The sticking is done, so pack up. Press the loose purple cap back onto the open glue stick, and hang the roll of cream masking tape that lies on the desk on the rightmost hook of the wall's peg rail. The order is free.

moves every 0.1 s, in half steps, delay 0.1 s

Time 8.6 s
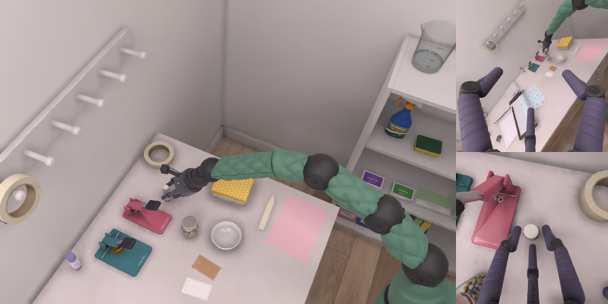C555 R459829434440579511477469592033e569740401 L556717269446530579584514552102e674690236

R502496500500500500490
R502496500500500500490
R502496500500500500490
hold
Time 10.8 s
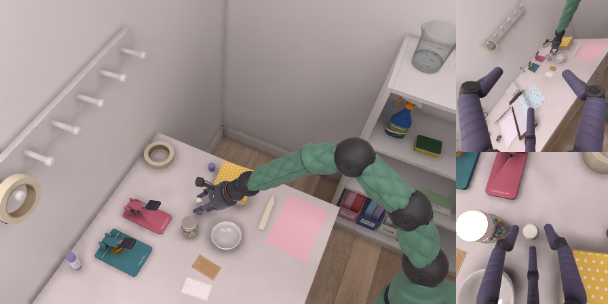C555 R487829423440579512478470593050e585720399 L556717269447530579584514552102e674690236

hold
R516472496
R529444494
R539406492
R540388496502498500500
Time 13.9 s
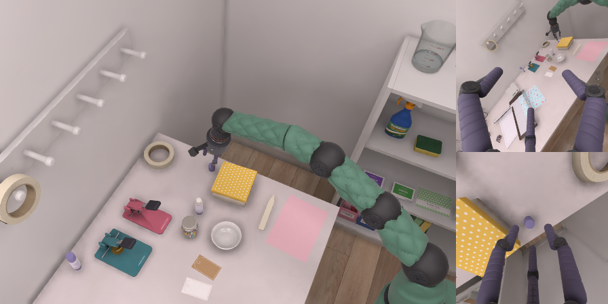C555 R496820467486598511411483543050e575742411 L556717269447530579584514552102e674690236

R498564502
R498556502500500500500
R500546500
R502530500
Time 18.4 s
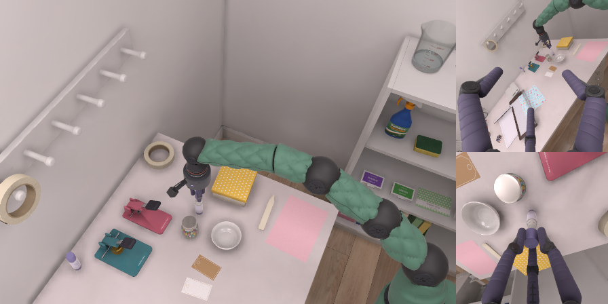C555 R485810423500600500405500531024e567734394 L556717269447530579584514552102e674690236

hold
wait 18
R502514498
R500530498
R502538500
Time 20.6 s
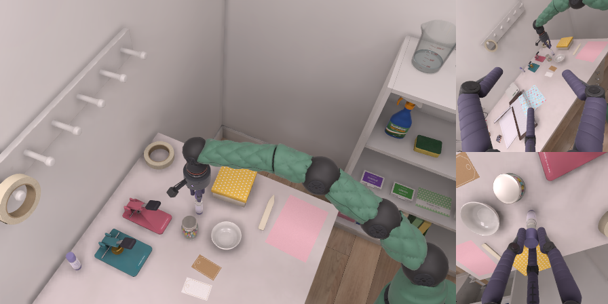C555 R485811423500600500405500531024e567735395 L556717269446529579584514552102e674690236

R502532500
R502528500
R502528498
R502528498
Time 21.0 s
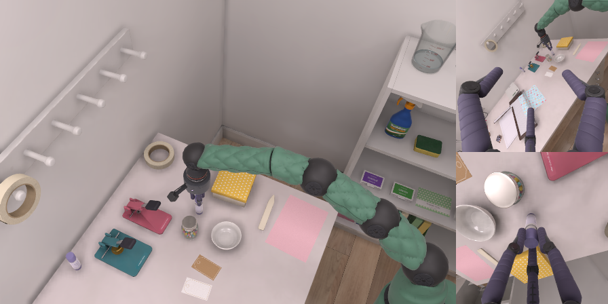C555 R484817423500600500405500531024e566737395 L556717269447530579584514552102e674690236

R502526500
R504516499
hold
R504506497
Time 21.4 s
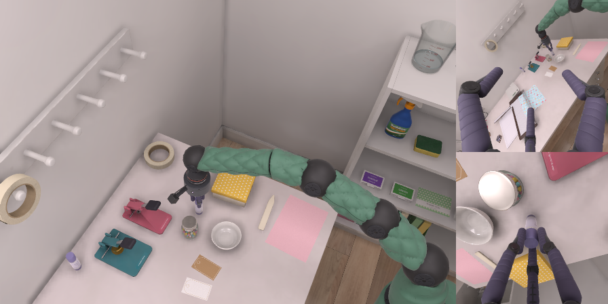C555 R484820423500600500405499531024e565739395 L556717269446529579584514552102e674690236

R502498498
R502490498
R504484497
R504482499
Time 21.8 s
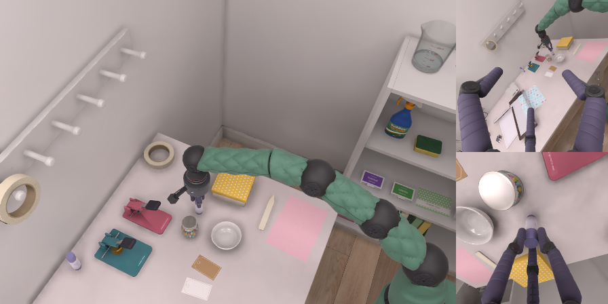C555 R484820423500600500405500531024e565739395 L555718269447530579584514552102e674690236

hold
hold
hold
hold
hold
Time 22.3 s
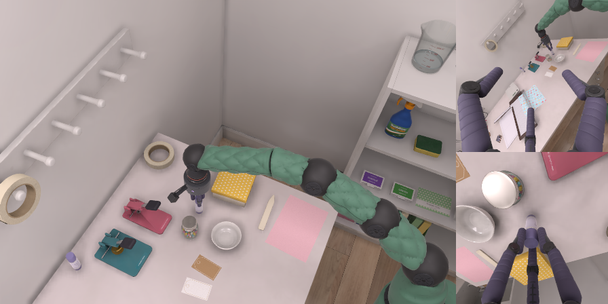C555 R485819423500600500405500531024e566738395 L556717269446530579584514552102e674690236

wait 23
R502502498
R502508498500500500522
R502508498
hold
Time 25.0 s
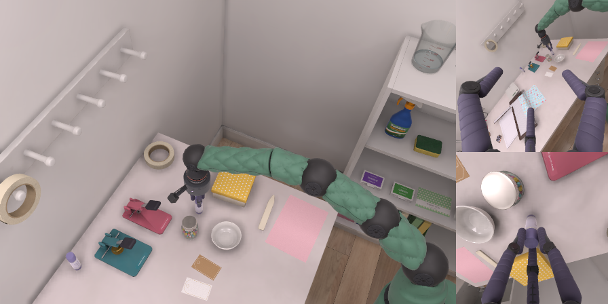C555 R484819423500600500405500531024e565738395 L556717269446530579584514552102e674690236

hold
hold
hold
hold
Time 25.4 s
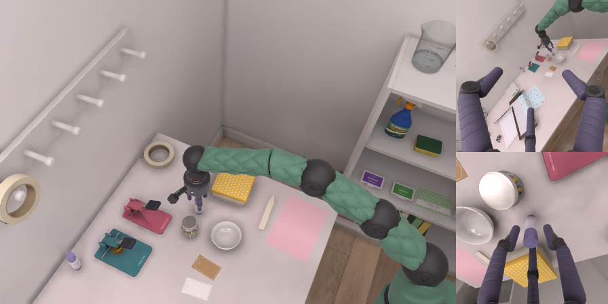C555 R484820423500600500405500531046e565738395 L556717269446530579584514552102e674690236

hold
R504470499
R502444502500500502500
R494422513499500510500
R486424526501500518500
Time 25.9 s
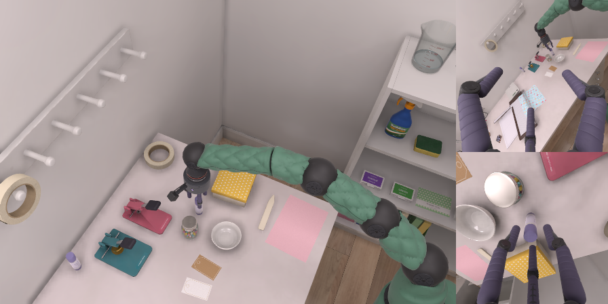C555 R484815423499600500405499531046e566737395 L556717269447530579584514552102e674690236

R474454544500502530500
R466486560502502538500
R463510568504502542500
R460516571506504544491
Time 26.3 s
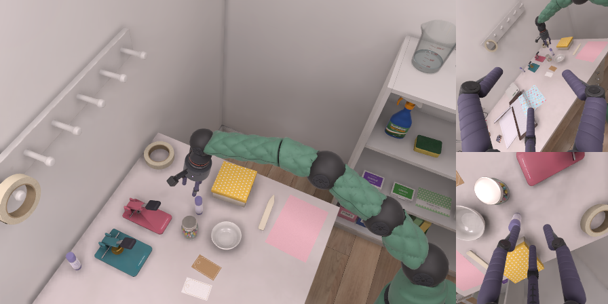C555 R480808430485599501406485532046e570732397 L556717269447529579584514552102e674690236

R460518573509506545500
R460518573511506545484
R460516573513508545500
R460516573515510544476
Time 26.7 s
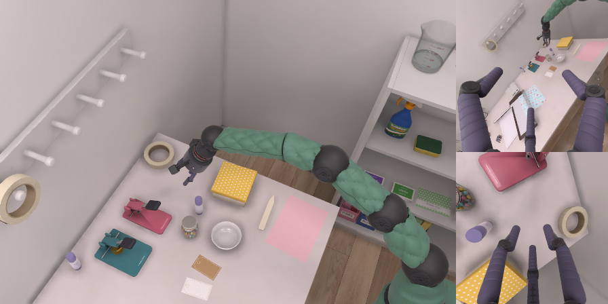C555 R472812444457590506416458533045e573733402 L556717269447529579584514552102e674690236

R462516572519512544500
R462516572520512541492
R464516572522514539500
R464516572524516537500
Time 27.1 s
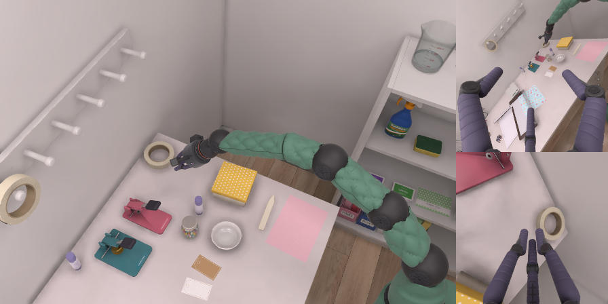C555 R465815457437576518431435533016e575736406 L556717269447530579584514552102e674690236

R464516570526518537500
R465514568525518535500
R472512557522516529500
R480508545520514523500e489576494
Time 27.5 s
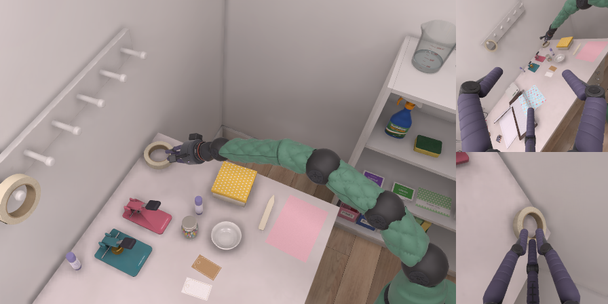C555 R458819469426558534449419528016e573745408 L556717269446530579584514552102e674690236

R490504530514510516500e499564490
R497502519510506511500e497550492
R497498510507504507500e499532494
R499498506e499522496
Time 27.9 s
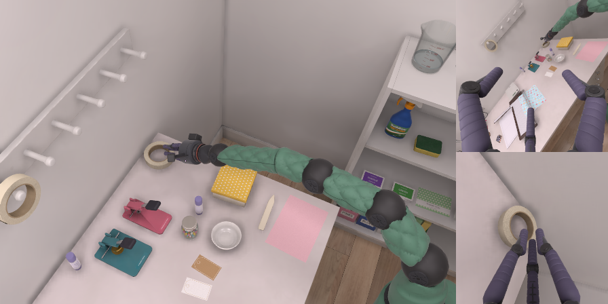C555 R455820474424548543458412524016e572755407 L556717269446530579584514552102e674690236

hold
hold
hold
hold
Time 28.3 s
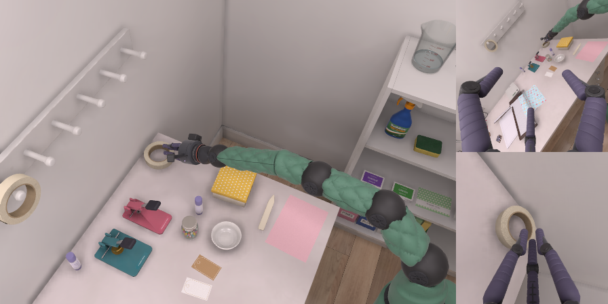C555 R455820475423547544459412523016e572758407 L556717269446530579584514552102e674690236

R489516506
R476538514
R470554517
R472554516
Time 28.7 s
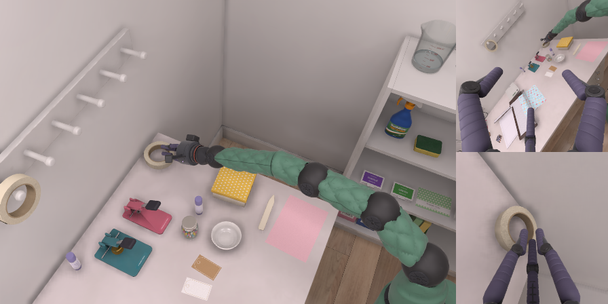C555 R452824476423547544459412523016e569761408 L556717269446529579584514552102e674690236

R483540509
R494526503
R515512490497500496500
R533504479495498491500
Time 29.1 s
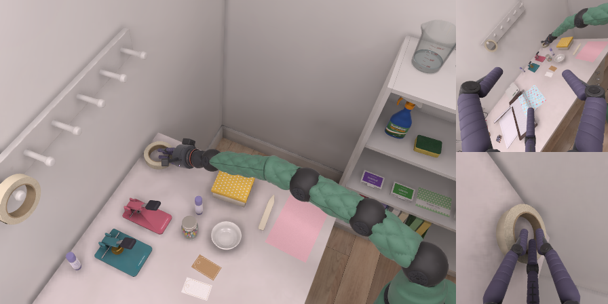C555 R449832478424547544459412523016e565770409 L556717269446530579584514552102e674690236

R548500471492496485500
R558500465489494481500
R562502465489492479500
R561502463489492479500
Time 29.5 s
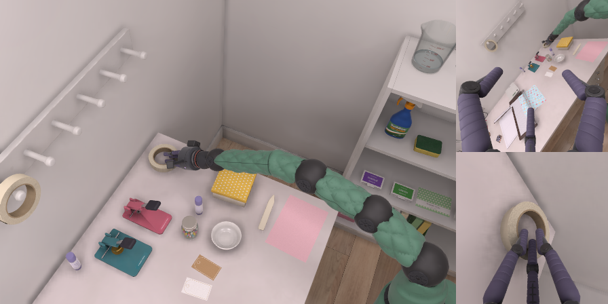C555 R456832473427556539451417527016e568760410 L556717269447529579584514552102e674690236

R559504463489492479500
R560504465489494479500
R556504468491494479500
R547500473491494481500
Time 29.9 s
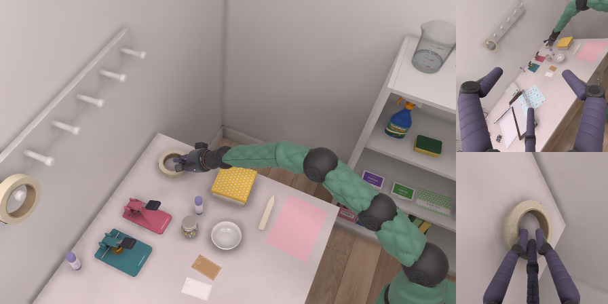C555 R466833467432566532441425529016e572747411 L556717269447530579584514552102e674690236

R526484486494496487500
R508464503497498492515
R509448523497504494500
R524446537497510494524
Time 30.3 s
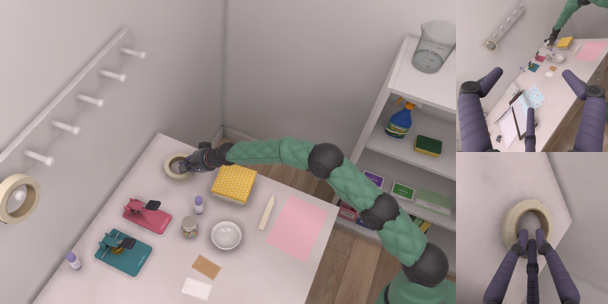C555 R470831465437572529434431530016e574742411 L555718269447530579584514552102e674690236

R536460539497512492500
R539476533497510492528
R532488524497508494500
R523492517497506496506
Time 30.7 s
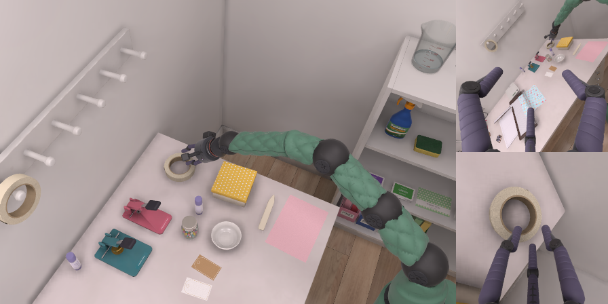C555 R475825471442575531434434535045e576738411 L556717269446530579584514552102e674690236

R514492510
R509494505500502498500
hold
hold
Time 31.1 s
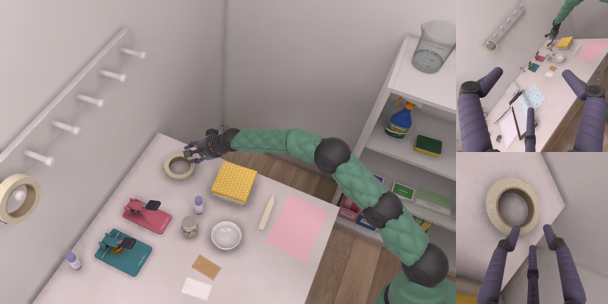C555 R477824473443576531433435537046e578738412 L556717269446530579584514552102e674690236

hold
R491508507
R480522515500502500500
R473536520
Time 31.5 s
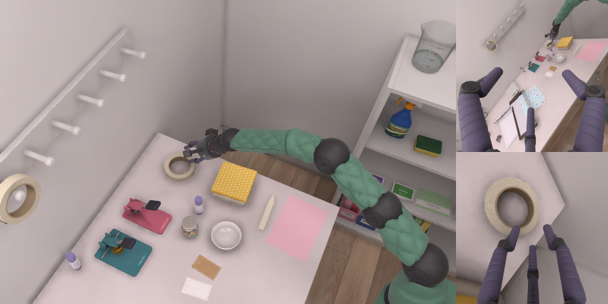C555 R477825474444577531433436538046e577738412 L556717269446529579584514552102e674690236

R470540519
R474534516
R478526513
R487514508
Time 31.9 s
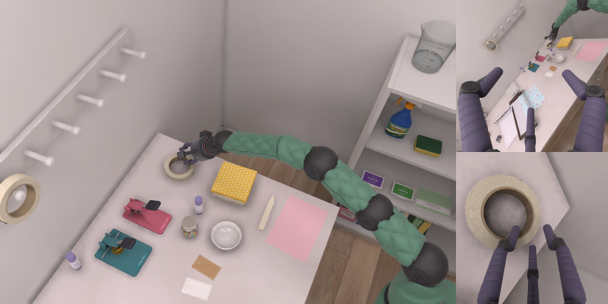C555 R471833477445577532433436538046e573749413 L556717269446530579584514552102e674690236

hold
hold
R502496500500500502460
R502496500500500500460
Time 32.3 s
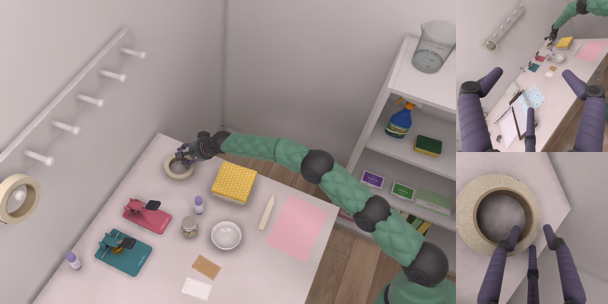C555 R470834478444577532433436538046e571754414 L556717269446530579584514552102e674690236

R502498500500500500460
hold
R504496497500500500462
R504496497
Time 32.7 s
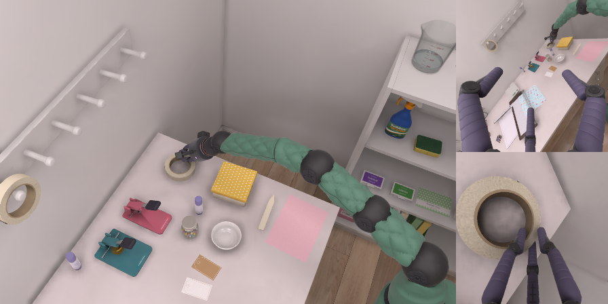C555 R470834478444576532434436538022e571754414 L556717269446530579584514552102e674690236

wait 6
R502498498
hold
hold
R502494498 L502494500
R502484498e498492500 L502484500e496486499
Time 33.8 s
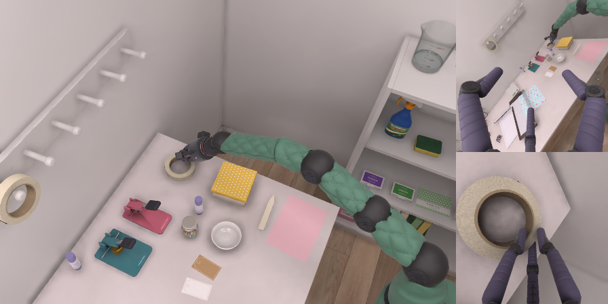C555 R470834478444576532434435538021e571754414 L556717269446530579584514552102e674690236

R502468498e498474500 L504468499e496470499
R502446500e498456500 L504450497e498454500
R502428500e500444500 L506436497e498446500
R504424499e502442498 L504430497e498444498
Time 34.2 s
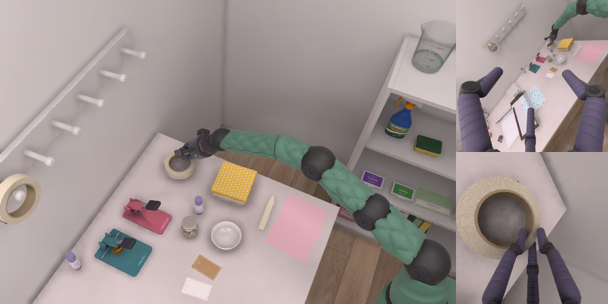C555 R470829478444577532433436538021e571749414 L556712269446529579584515552102e674686236

R502434500e500450498 L504440499e496448499
R502442500e500454500 L502446500e496450499
R502448498e498456500 L504448499e496452501
R502444498e498452500 L504446497e496450501
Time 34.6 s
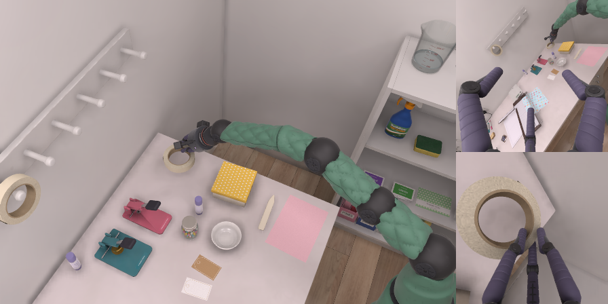C555 R470819478444577532433436538021e571739413 L556701269447530579584514552102e674677236

R504440497e498450500 L504444497e496446499
R504440499e500452500 L504444497e496446499
R502446500e498456500 L502448498e496450499
R502454500e498460500 L504456499e494450499
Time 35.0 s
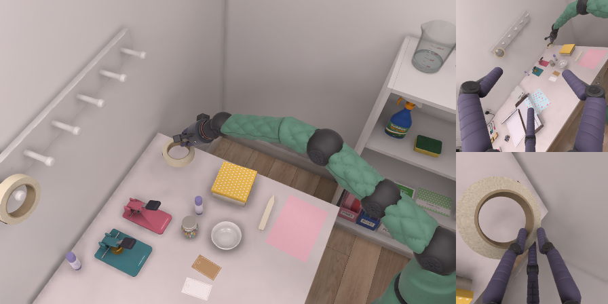C555 R470809478444577532433436538021e571730413 L556692269446530579584514552102e674668236

R502464500e496470501 L504466499e496458499
hold
R504492497
R504496497
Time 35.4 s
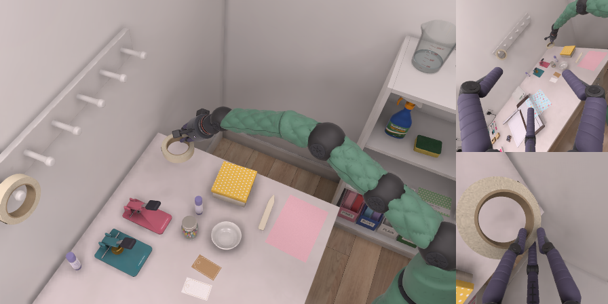C555 R470805478444577532433436538021e571724414 L556687269446530579584514552102e674660236

L504496497
hold
hold
R504466497505500507500
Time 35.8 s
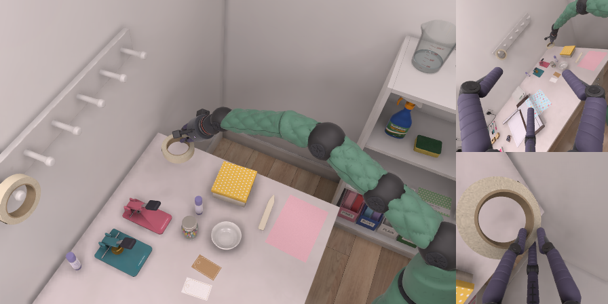C555 R470805478444577532433436538021e571724414 L556688269447530579584514552102e674660236

R506436497508500513500
R510398497513502520500
R511380494516502524500
R509392495513502522500
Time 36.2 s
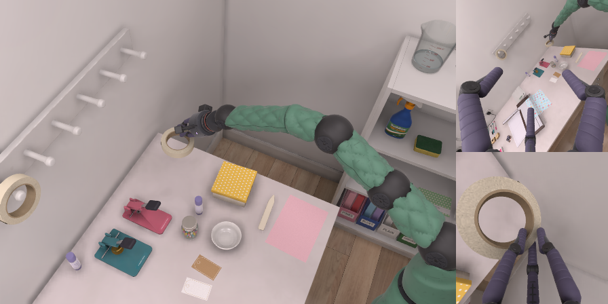C555 R471794478439570536439429535021e574715413 L556687269447530579584514552102e674660236

R507414495511500519500
R506434497508500515500
R504442499508500515500
R504440499508500515500
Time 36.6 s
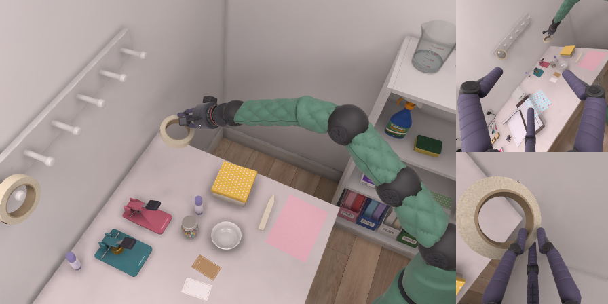C555 R471780478431560541448420530021e579704411 L556688269447530579584514552102e674660236

R504436497509500517500
R503430495511500519500
R505424495511500521500
R505418495511500521500
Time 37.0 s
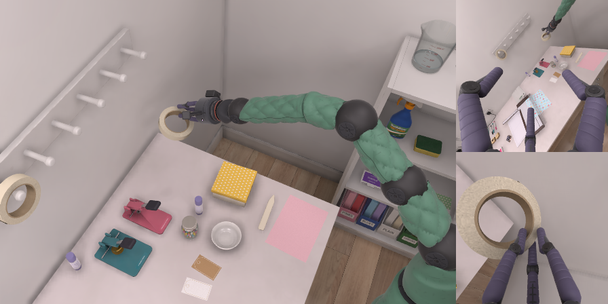C555 R472769478426550544456414525021e582698410 L556687269447530579584514552102e674660236

R506400497514500528500e526476482
R504380497517498534500e543520461
R504360499522498541500
R506344497525496547500
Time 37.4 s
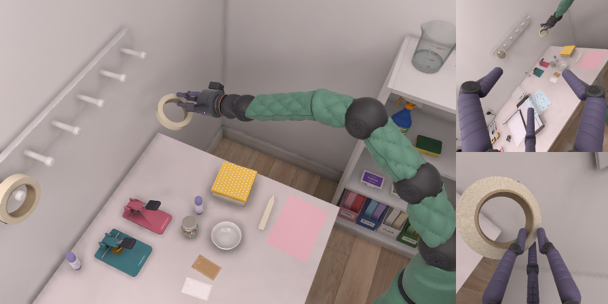C555 R471755478420536547469407518021e586693408 L556687269447530579584514552102e674660236

R507334493526494551500
R507344493525492549500
R501370496522492541500
R498382500520492540500
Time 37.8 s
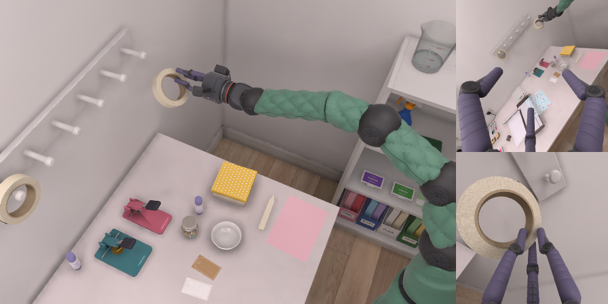C555 R472729478412506548495400503021e593694403 L556687269446529579584514552102e674660236

R498394500517492536500
R502410500515494530500
R502436498511496521500
R502456500508498515500
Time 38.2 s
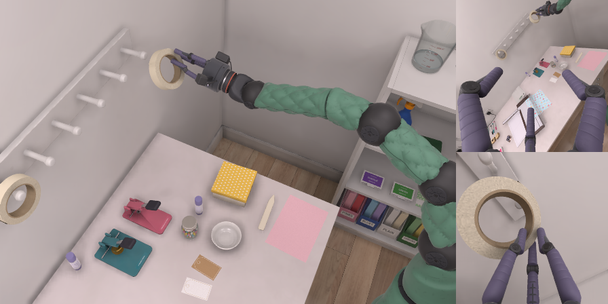C555 R471712478411483543515401493021e593693404 L556687269447530579584514552102e674660236

R502474500505498509500
R502482500
hold
hold
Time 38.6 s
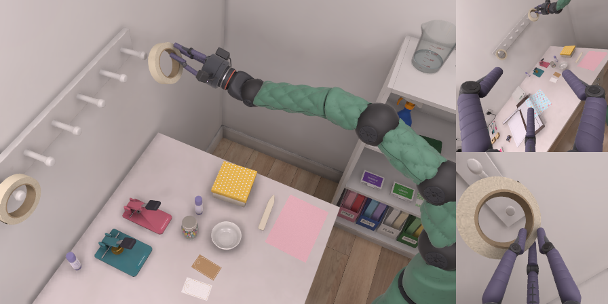C555 R471708478412478542520403491021e593694404 L556687269447530579584514552102e674660236

hold
hold
hold
R485496506503500506500
R466498515503500510500
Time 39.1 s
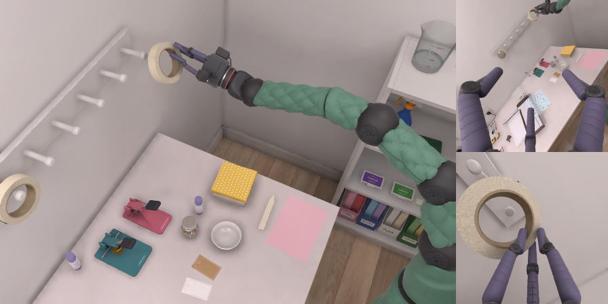C555 R471707478412477542521403490021e593694404 L556687269446530579584514552102e674660236

R445504526503500510500
R436506530503502508500
R434506530503502506500
R437506527
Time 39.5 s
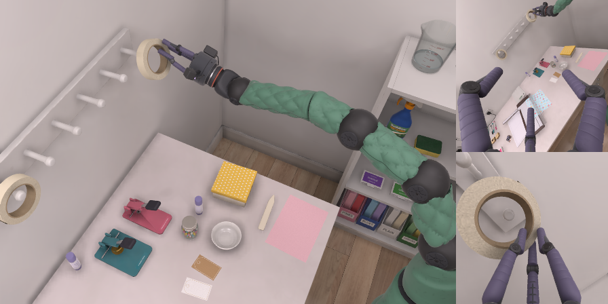C555 R461709483413472542525404488021e585703407 L555687269446530579584514552102e674660236

R445514524
R457520521
R475526512
R493526505
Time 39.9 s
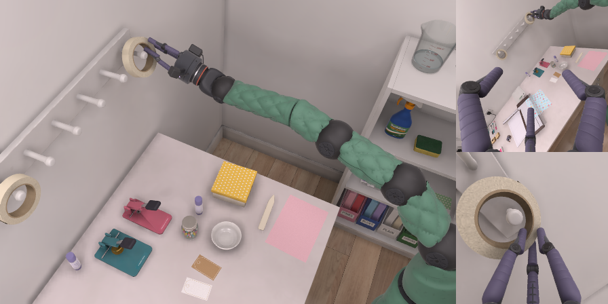C555 R451712488414471542526404488021e575717410 L556687269446529579584514552102e674660236

R502516500
hold
hold
R504496497
